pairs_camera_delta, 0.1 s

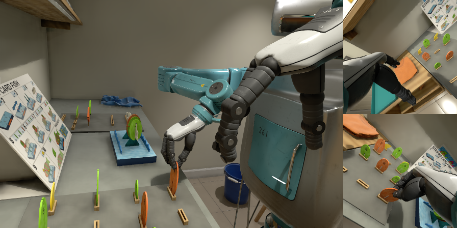R 11 133 588, -16 96 25, -94 -7 -33, 0, tips 15 38 125, 24 52 126, 7 52 126. L 108 29 230, -9 96 28, 95 1 31, 96, tips 15 12 123, 21 -106 124, 4 -106 125. Base. Camera 399, 9 -96 -28

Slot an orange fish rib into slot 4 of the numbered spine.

R: position x=-1 y=-22 z=-5 rotation rx=+0.0 ry=-0.5 rz=-0.1 thumb thumb_x=+0 thumb_y=+5 thumb_z=-1 index index_x=+0 index_y=-2 index_z=+0 middle middle_x=+0 middle_y=-3 middle_z=-1 | L: position x=+0 y=+0 z=+0 | base forward=+0 left=+0 turn_left=+0.0
